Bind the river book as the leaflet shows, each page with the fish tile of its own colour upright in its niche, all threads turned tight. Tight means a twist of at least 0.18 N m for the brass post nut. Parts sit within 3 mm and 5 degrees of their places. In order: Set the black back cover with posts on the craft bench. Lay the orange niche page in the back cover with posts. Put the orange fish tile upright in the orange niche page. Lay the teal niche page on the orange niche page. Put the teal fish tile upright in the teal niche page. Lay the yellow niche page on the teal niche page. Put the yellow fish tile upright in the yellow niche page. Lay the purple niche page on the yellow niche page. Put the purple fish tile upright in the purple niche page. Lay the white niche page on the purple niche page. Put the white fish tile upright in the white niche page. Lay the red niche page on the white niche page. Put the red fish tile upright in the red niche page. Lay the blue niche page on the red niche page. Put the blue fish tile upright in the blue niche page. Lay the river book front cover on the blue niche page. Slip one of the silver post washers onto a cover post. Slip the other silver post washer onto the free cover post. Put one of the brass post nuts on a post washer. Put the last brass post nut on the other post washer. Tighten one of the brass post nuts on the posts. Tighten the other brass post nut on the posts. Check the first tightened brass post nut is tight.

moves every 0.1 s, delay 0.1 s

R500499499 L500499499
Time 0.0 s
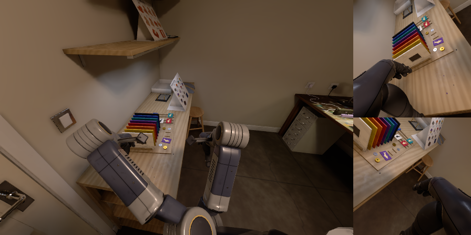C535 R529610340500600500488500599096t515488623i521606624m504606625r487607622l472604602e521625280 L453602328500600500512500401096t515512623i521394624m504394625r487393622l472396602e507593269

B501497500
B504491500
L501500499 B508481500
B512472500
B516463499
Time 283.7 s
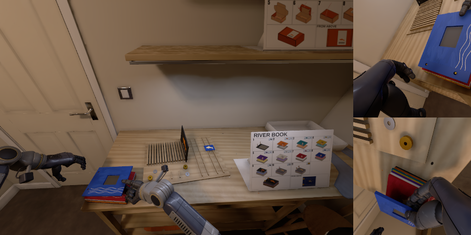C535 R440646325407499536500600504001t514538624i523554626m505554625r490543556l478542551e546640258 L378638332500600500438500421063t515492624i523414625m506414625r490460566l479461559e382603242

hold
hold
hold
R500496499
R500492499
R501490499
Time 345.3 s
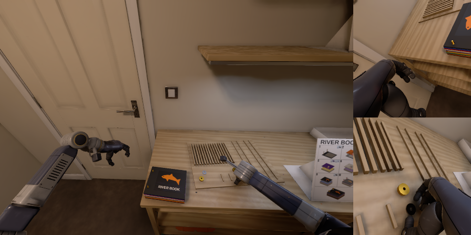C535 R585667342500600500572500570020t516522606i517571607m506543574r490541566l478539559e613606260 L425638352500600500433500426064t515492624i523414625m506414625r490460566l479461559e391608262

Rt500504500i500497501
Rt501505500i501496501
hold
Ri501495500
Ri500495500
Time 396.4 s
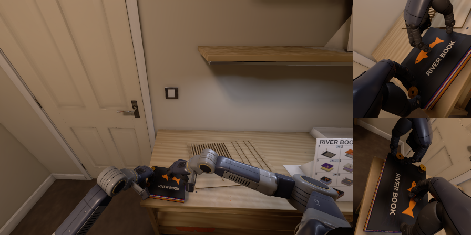C535 R501651332499600500411499545052t515513624i524581625m506580625r490540566l478539559e598601293 L465650325499600499436499423016t517469624i523438624m506437625r491460560l479460555e404626250

L499499501500555499500t497484495i500505499m500508497l500499498
Ri500499500 L499498501501555499500t496486495r499499498l500499498
L500498502501555499500t496488496i500504499m500507497l500499498
Ri500498501m500502502 L500498502500551499500t496489497
Rt502504500 L501498502500532499500t496490497i499503499m500507497r500499499
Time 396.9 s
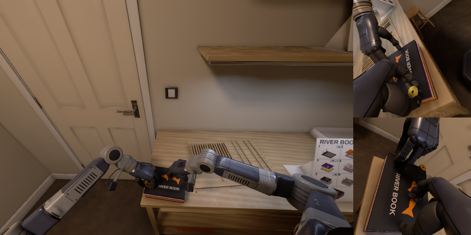C535 R501651331500600500411500545052t515513625i524580625m506580625r490540566l478539559e598601293 L465650325499600500401499514017t517469624i524437624m506436625r490459557l478459552e398611270

Lt496491497
R501508498t502505500i500499500 L501498501500502499500m500506498r500499499
Lr500499499
Lt496491497i500502499
Ri500499499 L501498502500496500500t497493498m500504498
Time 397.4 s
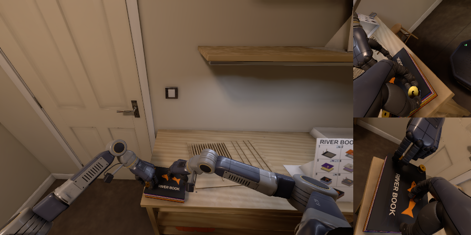C535 R501651331499600501411499545051t515513625i524580626m506579626r490540566l478539559e598601293 L465650325500600500403500523018t516469624i523437624m506436625r490458556l478459551e399610272

Rt502505499m501503500 L501499501500477501500t499498500i500501500m500502500e493507482
L501499501501457501500t500501500i500499500m500499500
Rt502505499i500501500 L500499500501447500500t501502500i500498500m500498500
Rt502505500m500502501 L500499500500446500500t501502500i500497500
L501499500500446500500
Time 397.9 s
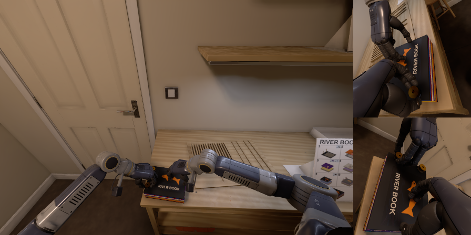C535 R501651331499600501411499545051t515514624i524579625m507580625r490540566l478539559e598601293 L465650325499600499413499451023t516472624i524435624m506434625r490458556l478459551e398619255

L501499500501446500500m500499500
Ri500502500 L501499500501446500500t500501500i500501500m500499500r500501502l500501501
L501500500500446500500t499498500i500501501m500503500r500502510l501502508
Ri500502501 L501501499500445500500t499497500i500502501e540520506
L500501499500445501500t500497500i500498501m500501500
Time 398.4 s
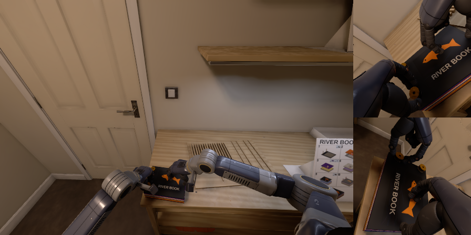C535 R501651332500600501411499545051t515514624i524579625m507581625r490540566l478539559e598601293 L465650325501600500498500400022t515472624i524435625m506435625r490460564l479461557e416633248

Rm499501502 L500501500499446501500t500492498i499501499m500502499r500499500l500500501e530503534
L501501499499453501500t501485496i499505498m499505497r500500497l500500497
L500500500500491501500t502484495i499507498m499507497
Rt501505501 L499500500500532501500t503483494m499507497r500500497e485502477
L499500499499551501500t504483494i499506498m500507497r500500497l501499498
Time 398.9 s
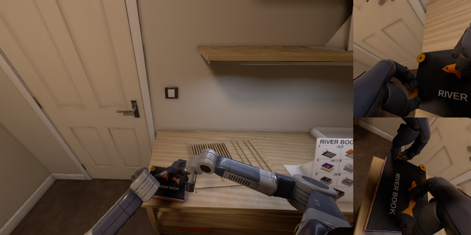C535 R501651331499600501411499545051t515514624i523579626m506580626r490540566l478539559e597601293 L465650325500600500534500406018t515469624i523436625m505437624r490460562l479461556e422634253

Ri500502500m500501501 L499500500500556501500t502481494i499508498m500508497l501499498e468492477
L500500501500556500500t500483494r500500497l501499498
L500500500500555500500l500500498
Ri500501499m500501500 L500500500500556500500t499483495m501506498r500499497l500500498
Rt502504499 L500500500499556499500t499484495i499507498l500500498
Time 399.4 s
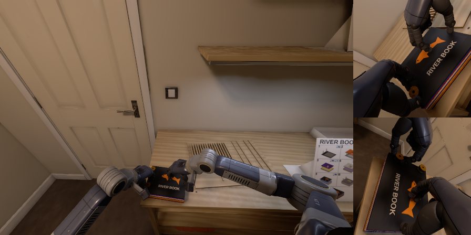C535 R501651332500600500411500546051t515514625i524581626m506580626r490540566l478539559e598601294 L465650325499600500436499423017t516469624i523436625m505437624r490460559l479460553e403625250

Ri500500499 L500500500499555499500t499486495i499506498m501505498l500499498
Ri500499500 L500500500500555499500t499487496m500505498r499499499
L500500500500555499500t499488497i499505499r499499499
Ri500498501 L501499501500551499500
L501499501500532499500r500499499l500499500
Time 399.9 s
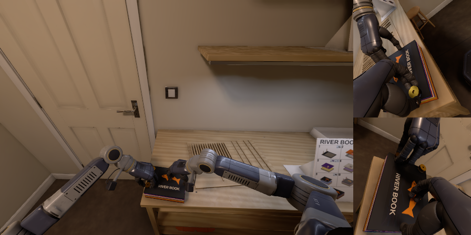C535 R501651331500600500411500545052t515513624i524581625m506580625r490540566l478539559e598601293 L465650325500600500401500514018t515469624i523436625m506437624r490458557l478459551e398610270

Rt503505500 L501499500
Ri500498500m501501501 Lt498489497m500504499r500499499
L501499500500500500500t498490497i500504498m500503499
Lt498491497
Rm500501501 L501500500500496500500t499494498i500502499m500502499
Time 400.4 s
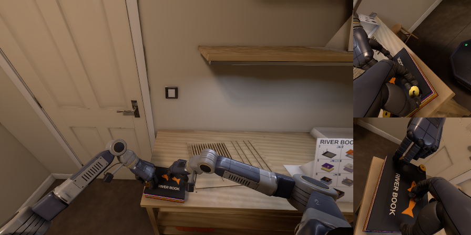C535 R501651331499600500411499546052t515513624i524581625m507580625r490540566l478539559e598601293 L465650325500600500403500524018t515469624i524436625m506437625r490457556l478458551e399609272

Ri500497500 L501500500500477501500t500498500i499501501m500501500e493507481
Rt502506500 L500500500500456501500t500501500i499499501m500499500
L500500499500447500500t501502500i500498500m500497500
L501501498500446500500t501502500i500497500m500497500
L501500499501446500500
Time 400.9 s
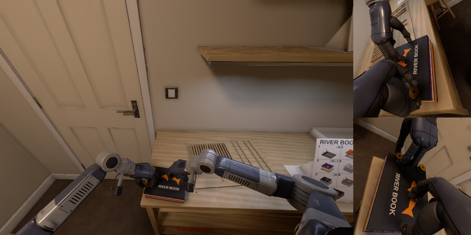C535 R501651331499600501411499545052t515513624i524580626m506580625r490540566l478539559e598601293 L465650325499600499413499451023t515472624i523434625m506434625r490457556l478458551e398618255

L501499500501446500500t500501500i500499500m500499500
L501499500500445500500t500502500m500499500r500502504l501502503
Ri499497500 L500499500500445500500t500497500i500504500m500503500r500503510l501503509e537526496
L500500500500446501500t501494499i500502500m500502500r500502509l501503508
L500500500500446501500t501487497i500505499m500505499r500500503l500501503
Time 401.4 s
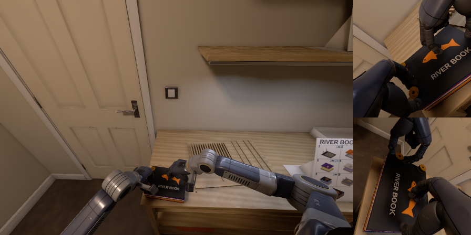C535 R501651332499600501411499545051t515513624i524580626m506580625r490540566l478539559e598601293 L465649325501600500497500400022t514472624i523435625m506435625r490460564l479461558e415632249

L500501500500445501500t501497500i500501500m500501500r500500502l500500501e533504532
L500501500500452502500t502490498i500504499m500504499r500500499l500500499
Rt502506501m500501501 L500501500500491502500t502484495i499507498m500508497r500500497l501499498
L499501500499532501500t502482494i499508497m499509496r500500497e484501477
Rt502506500 L498500499499551500500t502484495i499506498r500500497l501499497e472498468
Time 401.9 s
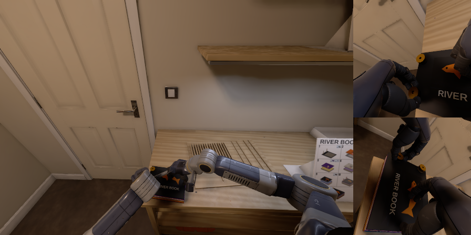C535 R501651331499600500411499545050t515515625i523578626m506581626r490540566l478539559e597601293 L465650325500600500533500406017t516469624i523438624m506436625r490460562l479460557e421634254

Ri500501500 L499500500500555500500t500486496i499505499m500507498r500500497l500500498
L499500500500555500500t499487496l500500498e460483489
Ri501503500 L499500500500555500500r500499497l500500498
L499501500500555499500t498489497i500504499m500505498r500499497l500499498
L499501500500555499500t498491497i500503499m500504498l500499498
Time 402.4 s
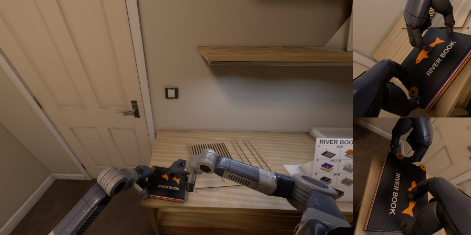C535 R501651332500600501411499545050t515514625i524579625m506580625r490540566l478539559e598601294 L465650325499600500436499423017t516469624i523438625m506436625r490459558l479460553e401624250

Rt502505500i500502500 L499500501500555499500t497492498i500502500m500504499r500499498l500499498
L499500501500555499500t498493498m500503499
L500500502500555499500m500504499r500499499l500499499
Rm500500501 L501499502500551499500t498494498r499498499
Rt502505499 L501499501500532499500t497495499i499502499m500504499r499499500
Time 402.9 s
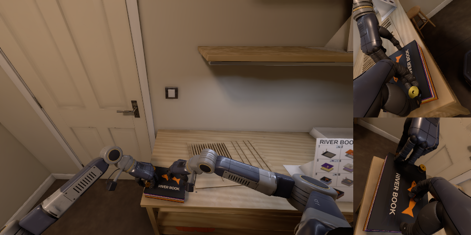C535 R501651332500600501411499545051t515514625i524581625m506580625r490540566l478539559e598601293 L465650325500600500401500513018t516470624i524437625m506436625r490458556l478458551e397609270

L501499501500512500500m500503499l501500501
Rm500500501 Lt497495499i500501499r500500501l501501501
Ri501500500m500500501 Lr500500502l501501501
Rt502504500 L501499501499497500500t498496499i500501500m500502499r500500501
L500500501499478500500t499499500m500501500r500500499
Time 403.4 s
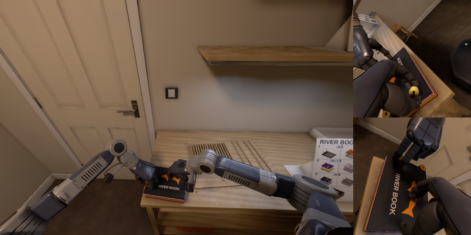C535 R501651331499600501411499545050t516515624i524580625m506580625r490540566l478539559e598601293 L465650325499600500402499521019t515470624i524437625m507436625r490458558l479459552e398608272

L500500500500457500500t500501500i499499500m500499500l500499499e490517464
Ri499500500 L500500499501447500500t500502500i499498500m500498500
Rt501503501i499499500 L500500499500446500500t501503500i500497500m500497500
Rt501502501 L501500500500446500500
L501500500500446500500i500499500l500500501
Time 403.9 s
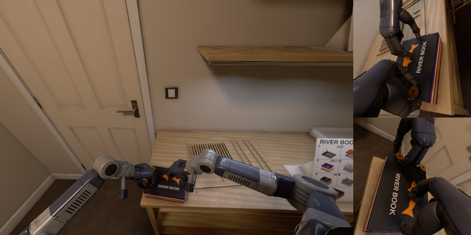C535 R501651331499600501411499545049t516515624i524580625m506580625r490540566l478539559e598601293 L465650325499600500425499434025t515473624i524434625m507432625r490458556l478458551e398620252

Rm500501500 L501499500500446500500t500501500i500499500r500501504l500501501
L501500500500445501500t500496500i500503500m500504500r500502510l501503508
Rt501501500 L501501500500445501500t500494499i500502500m500503499r500502508
L501501500500445501500t500496500i500503500m500503500r500501506
L500501499499446501500t500494498i500502499m500502499r500500501e534505533
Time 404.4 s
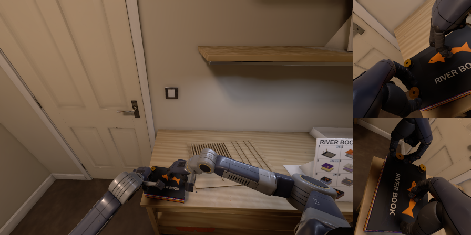C535 R501651331500600500411500546049t516515624i524580625m506580625r490540566l478539559e598601294 L465649325501600500519500402022t515472624i524435625m507435625r490460565l479461559e418633251

Rt501500500 L500501499499453501500t502487496i499505498m499505498r500499498l500499498
Rt500499500 L500501500500491502500t502483495i499507498m499507497r500500497l501500497
L500501500499532502500r500500497l501500497e483501478
Rm500501501 L499500499499551501500t504482494i499507498m500506498r500500497l501500498e470497470
L499500499500555500500t503483495r500500497l500500498
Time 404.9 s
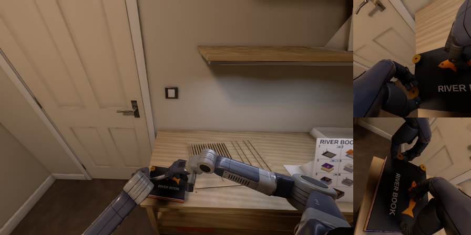C535 R501651332499600500411499546050t515515624i523580625m506580625r490540566l478539559e598601293 L465650325500600500514500401018t515469624i524437625m506437624r490460562l479461556e418633251

L500501500500556500500t501485495i499507498m500504498l500500498e459481489
Rt500499500 L500501500500556500500t500487496i499507498r500500497l500500498
L500501499499556500500t499488496i499506498m500503499l500499498
Rt500499501 L500501500499556500500i499505498r500499497l500499498
Rt500499501i501500500 L500500500500555500500t499489497m501503499l500499498
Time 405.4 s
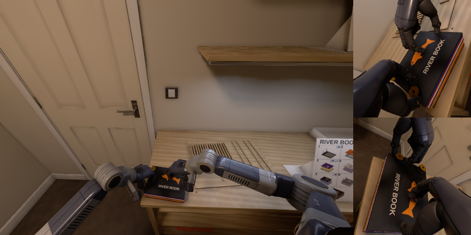C535 R501651331499600500411499546050t515514624i523579625m506579625r490540566l478539559e598601293 L465650325499600500422499438017t515469624i524436625m505437624r490459559l479460553e397619253

Rm501502501 L500500500500555499500i499506499r500499498
Rt500498500 L500500501499556499500t500486496i499507498m501505498l500499499
Ri500501500 L501499501499552499500i498508498m500506498r500499499
Rt499498500m500503501 L501499500500532499500l500499499
L501499500500511499500t500487496m500505498r499499499
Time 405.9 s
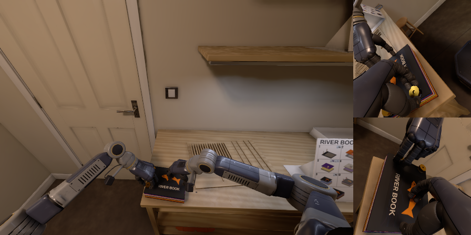C535 R501651331499600500411499546050t516514624i524579625m506579625r490540566l478539559e598601293 L465650325500600500402500522017t516469624i524436625m506437624r490458557l478459551e397607272

L501499500500502500500t499487496i499507498m500504499r499499499
Lt499488496
Rt499497501i500501501 L501500500500497500500t499491498i499505499m500503499
L501500499500477500500t500497499i499502499m500501499
L500500499500456500500t500501500i500499500m500499500e490517464
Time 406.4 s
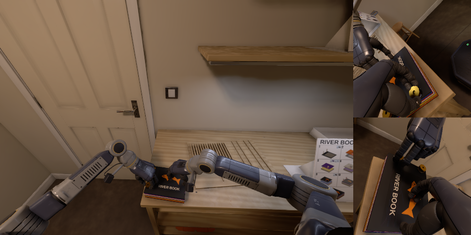C535 R501651331499600500411499546050t515515625i524579626m506580625r490540566l478539559e598601293 L465650325500600500400500509019t515470624i523436625m506437624r490457556l478458551e396609269

Rm501503501 L500501499500448500500t501502500i500497500m500498500
Ri500502500 L501501499500446500500m500498500
Rt499496500 L501500499500446500500
L501499500500446500500i500501500
L501499500500446500500i500501500
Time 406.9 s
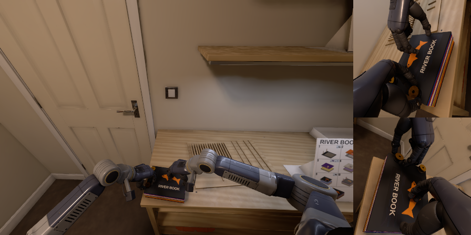C535 R501651331499600500411499546050t515515625i524579626m507580625r490540566l478539559e598601293 L465650325500600500440500420023t515472624i523433625m506434624r490457556l478458551e399622250

L501500500500445501500i500503501m500502501r501502510l501503509
Rt499496500m500503501 L501500500500445501500t500497499i500499500m500500501
L501500500500445501500t501490498i500503499m500503499r500501506l501501506e541516519
Rt499495500i500503500 L500501499499445501500t501482495i499507497m500507497r500499498l500499499
L500501500499453501500t503478493i499509497m500508496r500500497l501500497
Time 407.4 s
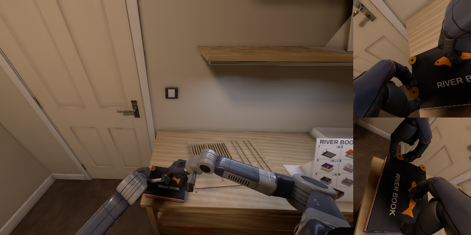C535 R501651332499600500411499546050t515515624i524579626m506580625r490540566l478539559e598601293 L466650325501600500538500408019t514470624i523436624m506436624r490459564l479460558e421633256

L500501500500491501500t503480494i499507498r500500497l501500498e505499509
Rt499495500 L499501500500532501500m499508497r500500497l501499498
L498501499499551501500l500500498e469497470
Rt499494500 L499501500500555501500r500500497l500500498
Ri500500499 L500501500500556501500t501482494r500499497l500500498e457479489
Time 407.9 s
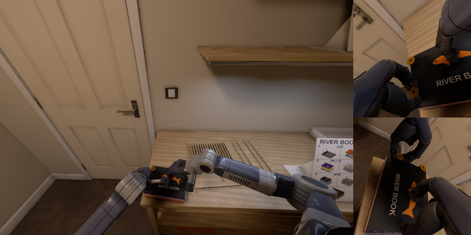C535 R501651332499600501411499546051t515514624i524581626m506580625r490540566l478539559e598601294 L466650325500600500493500400017t516469624i523437624m506437624r490459559l479460554e413631249

L500501500500556500500
L499502500499556500500t500483495i499505499m500506498l500499498
Ri500499500 L499501500499555500500t500484495r499499498
L500501501500555500500t499484495l500499499
Ri500499501m500504501 L500501501500555499500t499485495l500499499
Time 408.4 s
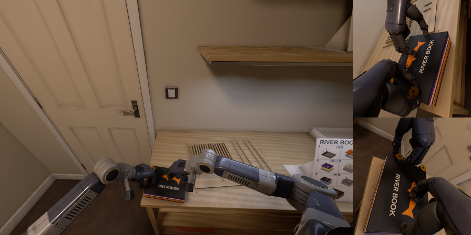C535 R501651332499600500411499546051t515513624i524580625m506579625r490540566l478539559e598601293 L465650325498600500411499455017t516469624i523437625m506436624r490458556l478459551e394614258

L500500501499556499500t499486496m500506498
L501500501499552499500i500505499r500499500
L501500501500533498500t499487496m501505498
hold
Lt498488496i499504498
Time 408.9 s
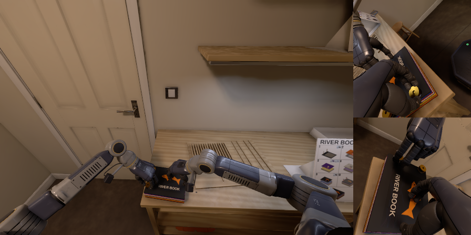C535 R501651331499600500411499546051t515513624i523580625m506579625r490540566l478539559e598601293 L465650325500600500403500523018t515469624i524437625m506436625r490457556l478458551e397606273

Rm501504501 L501500500500501500500i499503499
Rt500496501 Lt499489497
Rm501504501 L501500500500488500500t500494499i500502500m500502500
L501501500500466500500t501500500i500501500m500501500e491512473
L501501500500451501500t501501500i500499500m500499500
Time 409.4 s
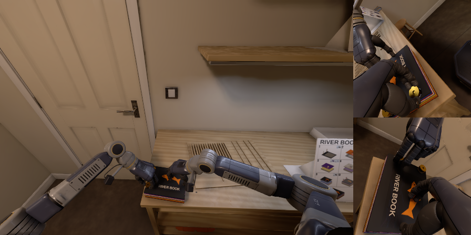C535 R501651331499600500411499546051t515514625i524580626m507580625r490540566l478539559e598601293 L465650325500600500400500499019t514470624i524436625m507435625r490457556l478458551e395609267

L501501499500446501500t501502500i500497500m500498500
L501500499500446500500
Rt499496500i501500500 L501500500500446499500
Rm500503501 L501499500500446500500
L501499500500446501500i500501500
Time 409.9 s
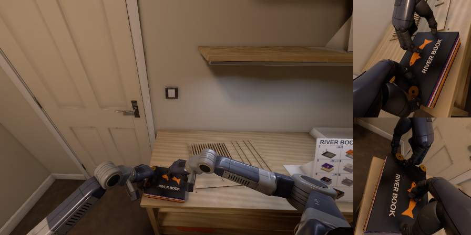C535 R501651331500600500411500546051t515513625i524580626m507580625r490540566l478539559e598601293 L466650325500600499448499414024t515472624i524434625m507433625r490457556l478458551e400622250

L501500500500445501500t500499500i500499500m499500500r500503510l501503509
L500501500500445501500t501494499i499501500m499503499r500503509l501502508
L500501500500445501500t502486497i499505499m499506498r500501505l501501504e541514524
Ri500500499 L500501499500445501500t502479494i499509498m500509497r500499497l500499498
Rm500503501 L501501500500470501500t503480493m500508497r500500497
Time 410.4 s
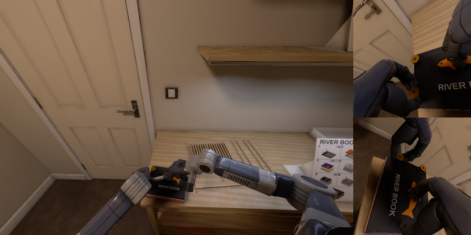C535 R501651332500600500411499546051t515514624i524580625m506580625r490540566l478539559e598601294 L466650325501600501547500412018t514469624i523436625m506436624r490459563l479460557e422633258

Rt500497500 L500501500499514502500t503480493i499508497m500508497r500500497l500500498e491499493
Ri500500501 L499501500499544501500t504481494i499508498r500500497l501499498e471497475
L499500500500554501500t503482494l501499498
L500500500500556501500t503483494r500499497l500499498e459483483
Ri499500500m500503501 L500501500500556500500t502484495i498507498m500506498l500500498
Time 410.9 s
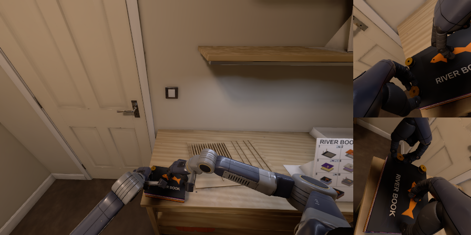C535 R501651332499600501411499546052t515513624i524580626m506580625r490540566l478539559e598601293 L466650326499600500483500402017t515468624i524436625m506437624r490459558l479459553e409629250

L500501499499556500500t502485496i499505499m500505499r500499498l500500498
L501501499499555500500t501487496m500504499l500499498
L500501500499555499500t501488497r500499499
L500501500499555499500t501490497i499505499m500504499
Rt500499500 L501500500500555499500t501492498i499504499m500503499
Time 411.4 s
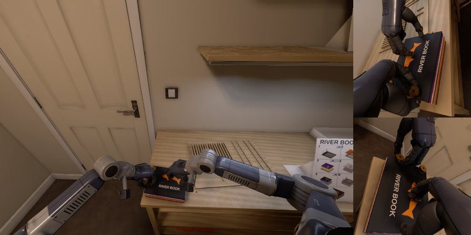C535 R501651331499600500411499546052t514513624i524579625m506580625r490540566l478539559e598601293 L465650325499600500406499465017t516468624i524435625m506436625r490457556l478458551e393612260

Rm501503501 L501500500500555499500t500493498
Rt501499501 L501500500500543499500t500494498i499503499m501502499
Ri500501500 L501500499499521500500
hold
Lt500490498i499504499
